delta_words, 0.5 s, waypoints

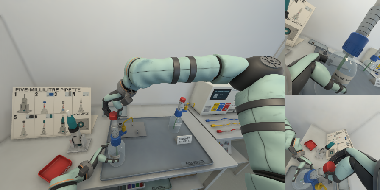R -93 246 283, 1 100 -1, -93 1 37, 25, tips 12 19 104, 19 56 105, 4 56 105. L -95 473 280, 92 26 30, 31 0 -95, 75, tips 13 3 105, 17 -86 105, 3 -83 106. Base. Head -25 18. Camera 541, 4 47 88, 100 -8 0

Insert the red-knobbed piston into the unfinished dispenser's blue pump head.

R down 35 tipaway 0 close 15t506541480i497474488m501485494 L away 1 tipaway 0 close 15t501465498i501512503m500515500 B500500500
